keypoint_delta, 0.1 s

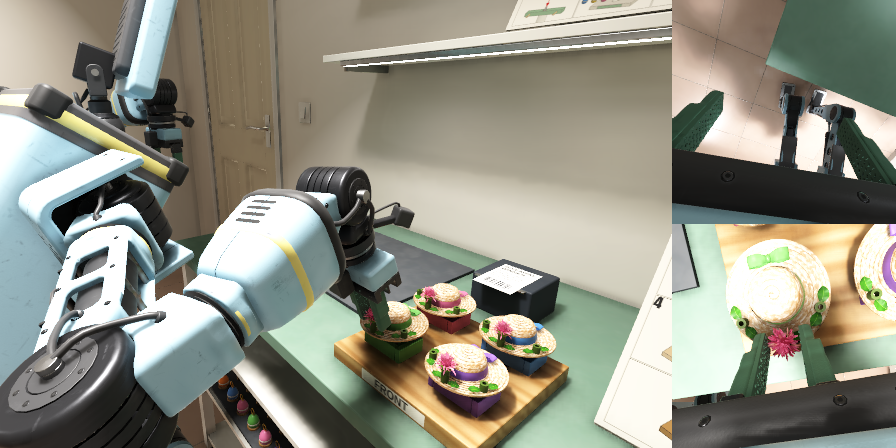R 55 308 517, 28 93 24, 62 2 -78, 29. L -453 201 1071, 0 100 0, 73 0 -68, 110. Base. Camera 407, 0 31 95, 100 0 0

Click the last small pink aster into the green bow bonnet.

R500502500518500477482499523 L500500500 B500500500
